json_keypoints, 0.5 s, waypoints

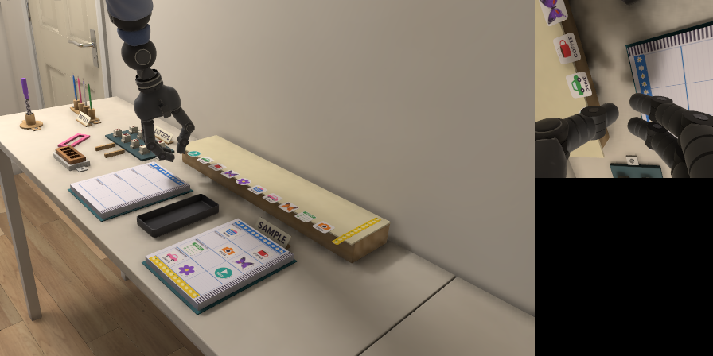R 824 7 36, 29 2 -96, -95 14 -29, 11, tips 0 -17 177, 15 16 178, -15 16 178. Camera 380 -1062 530, 51 74 -44, 84 -55 5
{"arm": {"points": [789.0, 4.1, 150.6, 838.6, 4.4, 40.3, 809.6, 8.8, 31.5], "thumb": [0.0, -17.5, 176.6], "index": [15.2, 15.7, 177.9], "middle": [-15.2, 15.6, 178.2]}}

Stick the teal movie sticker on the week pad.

{"arm": {"points": [774.6, 33.8, 142.3, 857.5, 35.3, 54.2, 832.9, 39.1, 36.4], "thumb": [0.0, -17.1, 176.3], "index": [15.2, 15.5, 177.9], "middle": [-15.2, 15.7, 178.1]}}
